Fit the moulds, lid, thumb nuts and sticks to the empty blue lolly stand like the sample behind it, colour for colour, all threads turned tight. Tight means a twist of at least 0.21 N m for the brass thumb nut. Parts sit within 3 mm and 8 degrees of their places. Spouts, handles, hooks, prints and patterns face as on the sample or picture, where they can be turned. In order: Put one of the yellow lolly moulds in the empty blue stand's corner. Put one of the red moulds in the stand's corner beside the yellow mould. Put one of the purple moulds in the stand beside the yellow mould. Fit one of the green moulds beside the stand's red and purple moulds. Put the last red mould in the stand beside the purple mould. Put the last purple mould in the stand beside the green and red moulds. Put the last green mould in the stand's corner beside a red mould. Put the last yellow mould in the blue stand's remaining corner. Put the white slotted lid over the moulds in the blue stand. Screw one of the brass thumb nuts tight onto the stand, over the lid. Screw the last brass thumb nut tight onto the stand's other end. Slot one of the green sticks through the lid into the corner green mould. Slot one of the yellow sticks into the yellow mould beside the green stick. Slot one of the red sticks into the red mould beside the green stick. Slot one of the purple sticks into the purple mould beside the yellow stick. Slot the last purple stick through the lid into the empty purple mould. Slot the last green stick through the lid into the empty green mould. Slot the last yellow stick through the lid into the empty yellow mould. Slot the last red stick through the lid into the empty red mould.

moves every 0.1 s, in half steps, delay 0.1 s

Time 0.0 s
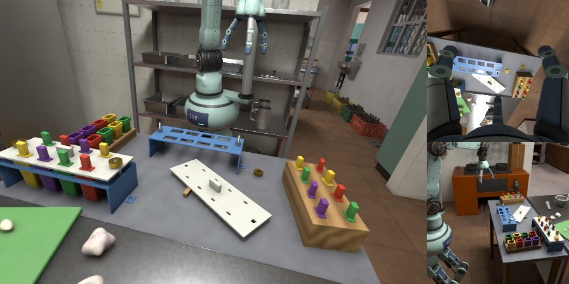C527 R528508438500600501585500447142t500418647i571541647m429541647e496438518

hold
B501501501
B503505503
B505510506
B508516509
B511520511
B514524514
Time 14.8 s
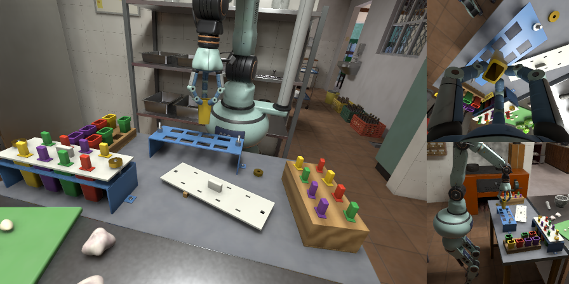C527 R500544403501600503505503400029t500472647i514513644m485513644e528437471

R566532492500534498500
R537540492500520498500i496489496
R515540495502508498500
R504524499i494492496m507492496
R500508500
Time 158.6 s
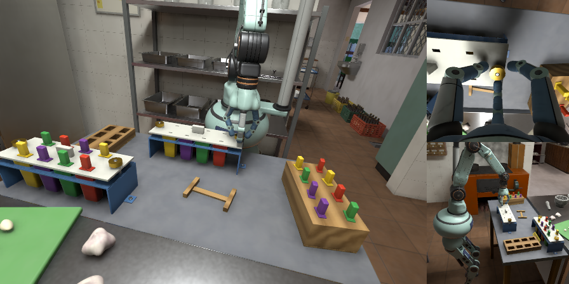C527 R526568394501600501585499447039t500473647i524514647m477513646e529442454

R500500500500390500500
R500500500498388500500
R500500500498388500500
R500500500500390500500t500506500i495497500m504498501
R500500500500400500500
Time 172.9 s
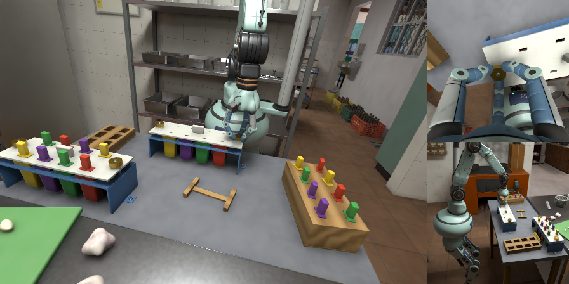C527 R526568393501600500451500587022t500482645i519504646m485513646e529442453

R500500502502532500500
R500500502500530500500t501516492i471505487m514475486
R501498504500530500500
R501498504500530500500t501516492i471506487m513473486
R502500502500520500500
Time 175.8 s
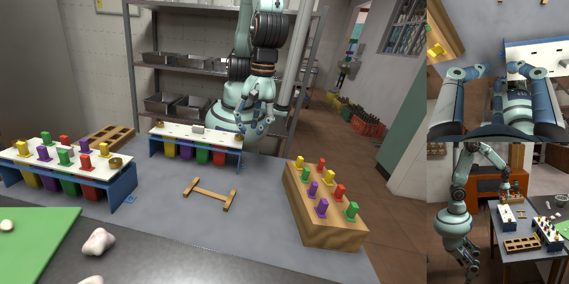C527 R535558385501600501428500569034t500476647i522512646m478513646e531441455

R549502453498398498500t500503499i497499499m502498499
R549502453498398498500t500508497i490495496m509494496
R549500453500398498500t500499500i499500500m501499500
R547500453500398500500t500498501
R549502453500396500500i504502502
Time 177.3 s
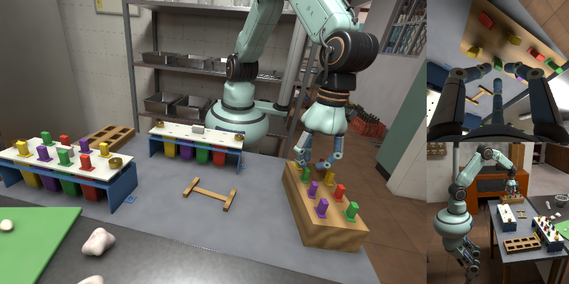C527 R565565355500600501491501400027t500478647i519511646m481511646e544459427

hold
R500510502500498500500
R500522502t500505500i496498500m503498500
R500528502500498500500
R498526502500496500500t500505500i496498500m503498500
R498514502t500505500i496497500m503498500
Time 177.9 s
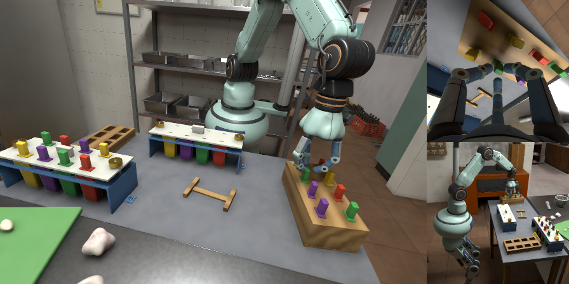C527 R566569356500600501492501400022t500482647i516510646m483510646e545460426

R500504502t500505500i496497500m503498500
Rt500505500i496497500m504498500
Rt500505500i496498500
Rt500501500i499500500m501500500
Rt500504497i493496496m506497497
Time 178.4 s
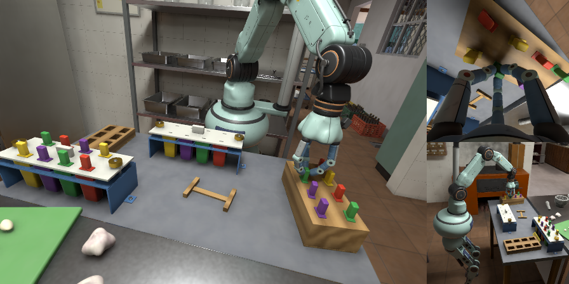C527 R566570356500600501493501400011t500489647i512507647m486508647e545460426

Rt500509495i487492492m513493493
Rt500512493i483491489m516491490
R500498500
R500484500
R500464500t500510495m514493492
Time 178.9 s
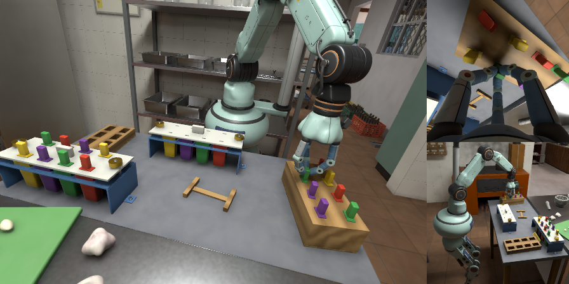C527 R565570356500600501493501400007t500491645i511505646m488506645e545460426

R500436500
R496416501t500509495
R484414510500494500500
R467426519500486500500
R444452535500476500500
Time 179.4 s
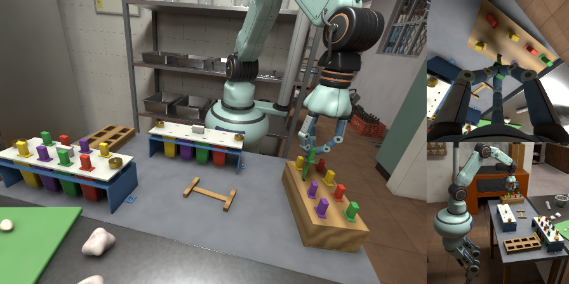C527 R563551357500600500496500400007t500491645i510505646m488506645e541452435

R426476545500468500500
R416488549500464500500
R417490551500462502500
R415490551502462502500
R417490551502462502500i484493490m515494491
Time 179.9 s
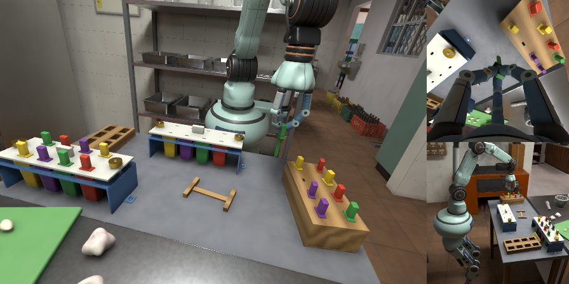C527 R543545370501600500527500404007t500491645i510505646m488506645e533444449

R417490551500462500500
R415490551500462500500
R415490551500464502500
R416490549500464502500
R416490549500464502500
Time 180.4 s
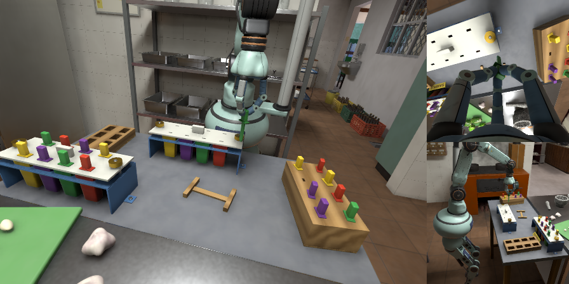C527 R523543383502600500556499417007t500491645i510506646m488506645e529440460

R415490551502462502500
R415490551500462502500
R417490551500462502500
R417490551500462502500
R416490549500462502500
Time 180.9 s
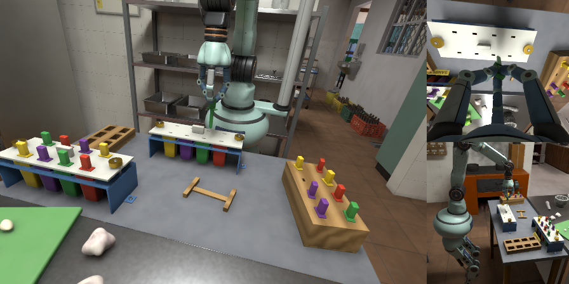C527 R498540398502600500583498444007t500491645i510506646m488506645e527437470

R416490549500464502500
R416492549502464502500
R428500544502468502500
R440512535500474502500
R463526520500484502500m516495491
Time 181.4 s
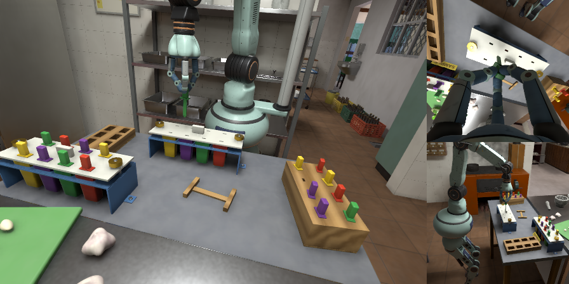C527 R477538411502600500596498473007t500491645i510506646m488506645e525437471

R483532508
R496520501500498502500
hold
hold
hold
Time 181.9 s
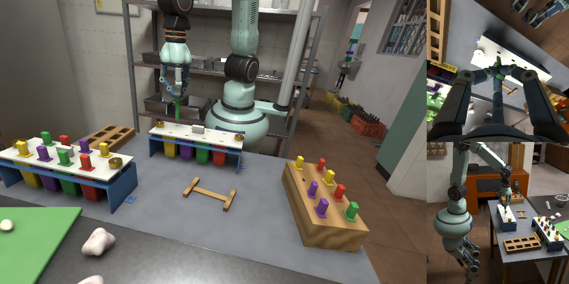C527 R474543413501600500598499478007t500491645i511506646m488507645e523438469

R500508502
R501516504t500508496i483494490
R499520504
R499520504
R500520500
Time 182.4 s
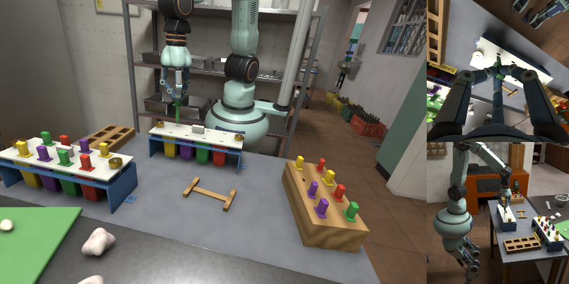C527 R474546413501600500597499478007t500491645i510506646m488507645e523438469

R502518498
R502512498
hold
hold
hold
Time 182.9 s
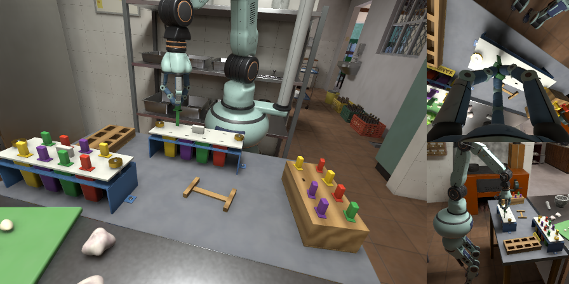C527 R474550413501600500597499478007t500491645i510506646m488507645e521438467

R500512500
R500526500502500498500
R498544500
R496556501
R498550500
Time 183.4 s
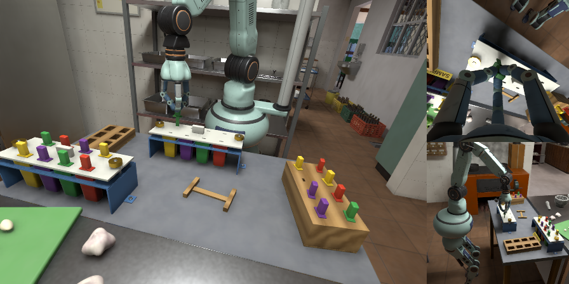C527 R474557413502600501597498478007t500491645i510506646m488507645e519440464

R500534500500502500500t500506497i486495493m512496494
R500518500t500502499i495498498m504499498
R500510500t500499500i501500500m499500500
Rt500497500i503501500m498501500
Rt500495500i504502500m497502500
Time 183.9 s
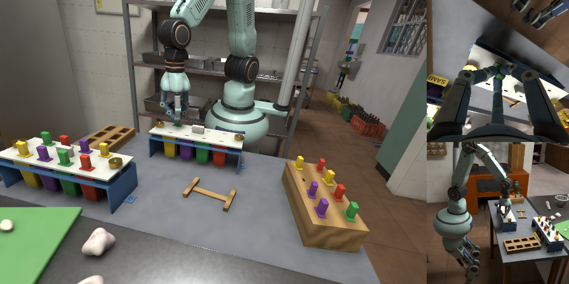C527 R474564413503600501597498477011t500489646i512507646m486507646e515442460

hold
Rt500496500
Rt500496501i501501500m500500501
R500492500i501501500m500500501
R500478500t500497501i501501500
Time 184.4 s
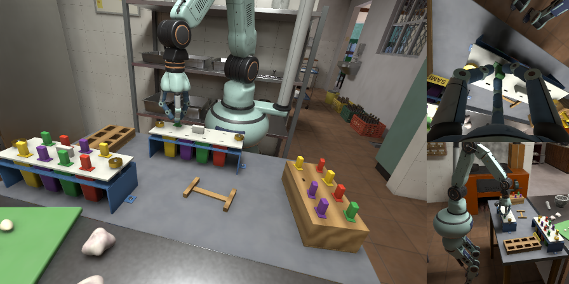C527 R474563413502600501597498477019t500483646i516508646m484509646e515442460

R508462498500502500500
R521450491502508500500
R543456481502516500500t500496500i503502500m497502500
R567480469500526500500t500497500
R588498461500532500500
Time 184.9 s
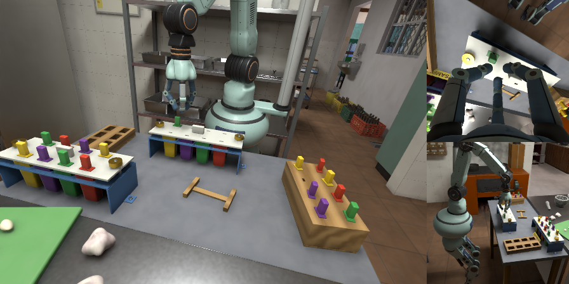C527 R483554409502600501594499465025t500479647i518510646m482510647e522439465

R593504457500534500500
R595506457500536498500
R597506457500538498500
R597508457500538498500
R597508457498536500500
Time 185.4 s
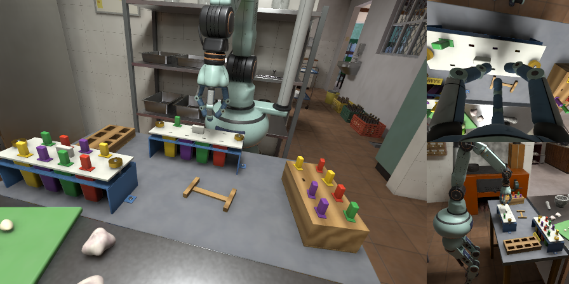C527 R508555398501600501577500436028t500478647i519511646m481511647e526439463

R597506457498536500500
R597506457500538498500
R599506454500538498500
R599506454500538498500
R599508456500538498500
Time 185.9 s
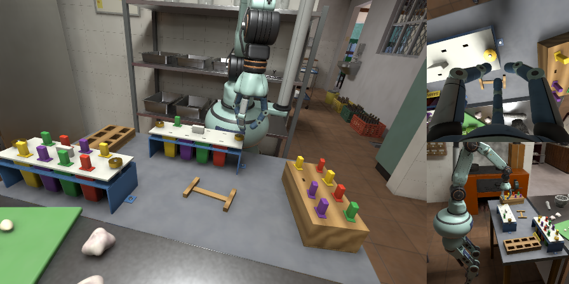C527 R534556385500600501551501414028t500478647i519511646m481511647e531442455

R595508457500536498500
R597506457498536498500
R597506457498536498500
R591510458500534498500
R576518465500530498500
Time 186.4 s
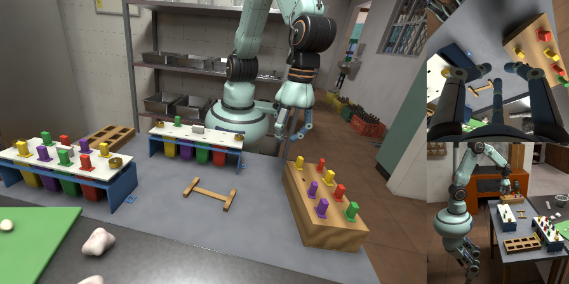C527 R559558374500600501520501402028t500478647i519511646m481511647e539447443

R552528476500522498500
R528534488
R509528494
R502516498498502500500
hold
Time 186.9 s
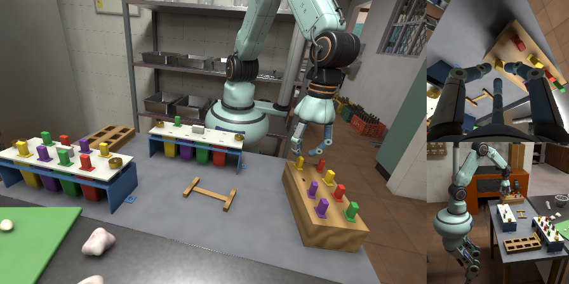C527 R567565370500600500509500400028t500478647i519511646m481511647e543451437

R498500502500500500500
hold
hold
R500502500500494500500
R500506500500488500500
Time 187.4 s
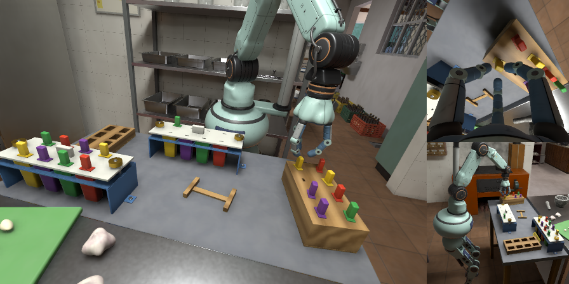C527 R567565370500600500510500400028t500478647i519511646m481511647e543451437

R500514500500488500500
R500520500500490500500t500505500i496498500m504498500
R500522500500494500500
R500520500t500505500i496498500m504497500
R500512500t500505500i496498500m505497500
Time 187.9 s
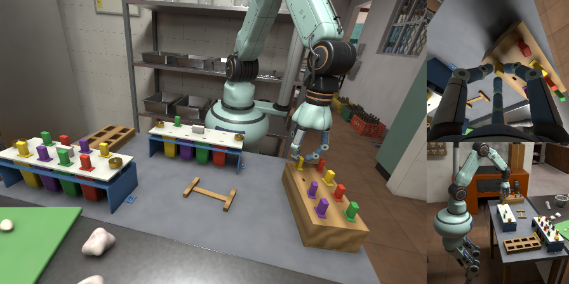C527 R567570370500600500518500402019t500483647i516509647m484509647e544453435

Rt500505500i496498500
Rt500505500i496497500m505497500
Rt500505500i496497500m501500500
Rt500502499i497498498m504498498
Rt500506496i491495494m510494494
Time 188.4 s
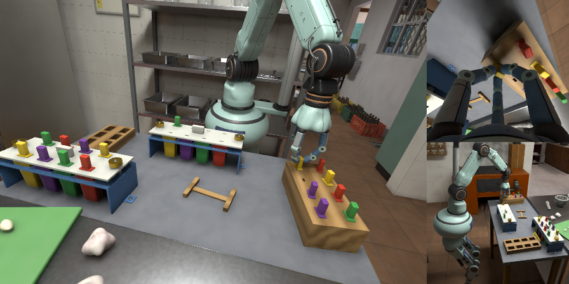C527 R567570370500600500518500402011t500488647i513507647m487507648e544453434

Rt500510494i485492491m516491490
Rt500508496i489495494m513493493
R500498500
R500482500m512495494
R500462500
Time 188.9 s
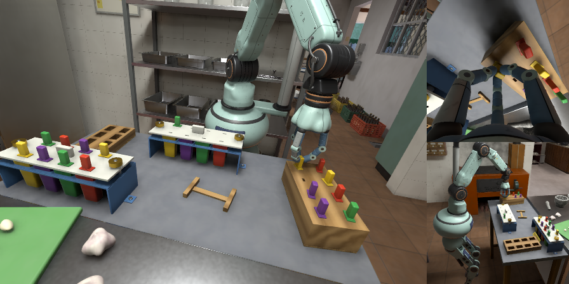C527 R567569370500600500518500402008t500490646i512506646m488505646e544453435

R498434500500498500500
R494414501
R479412507500492500500
R455426512502484500500t500508496i487495493m514494493
R427454520502476500500t500509495i486494492m515494491
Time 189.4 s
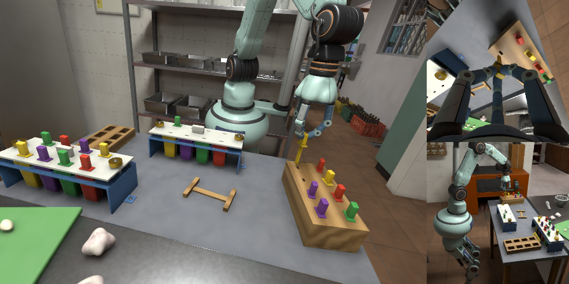C527 R563551371500600500523500403008t500490646i512506646m488506646e541447443

R403476525500468500500t500510494i484493491m517493490
R392486529500462500500
R390486532500462502500
R390488532500462502500t500509495
R390488530500462502500
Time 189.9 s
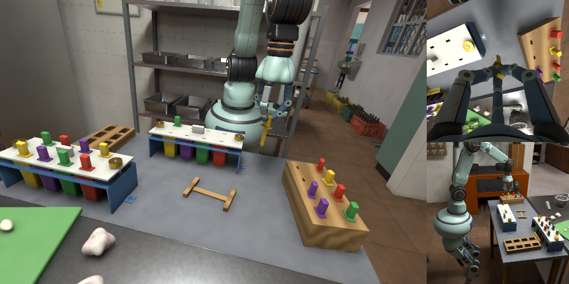C527 R534544380501600500554499416007t500491645i511506646m489506646e531441457

R390488530500462502500
R390488530500462502500
R390488530500462502500
R390488530500462502500
R390488530500462502500
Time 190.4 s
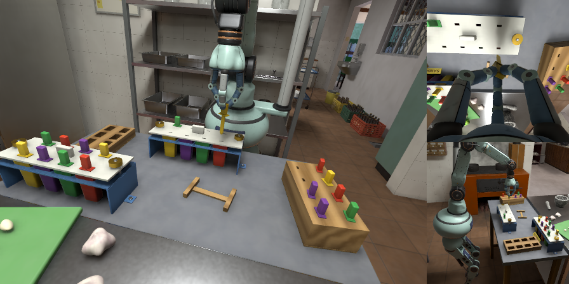C527 R508541388502600500578499438007t500491645i511506646m489506646e527439462

R390488530500462502500
R388488530500462502500
R392490529500464502500
R405498527500468502500i483493490m517494490
R427510520500474502500
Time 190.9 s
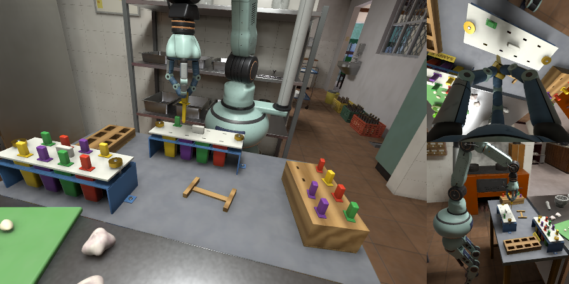C527 R477538397502600500595498470007t500491645i511506646m489506646e520440462

R455524510500484502500
R480532504t500507497i485495492m515495492
R496522501500498502500t500505498i487496493m514496493
Rm513496494
hold
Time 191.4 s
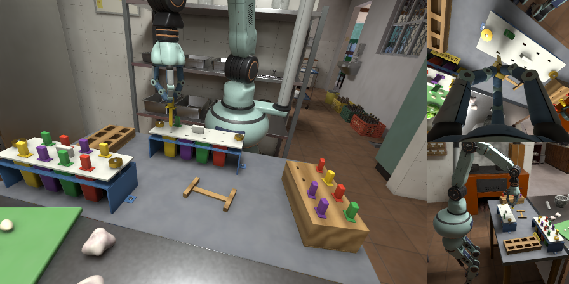C527 R471543398502600500597498477008t500490646i512506646m489506646e517441460

hold
R498510500
R498518500
R496520501
R496520501
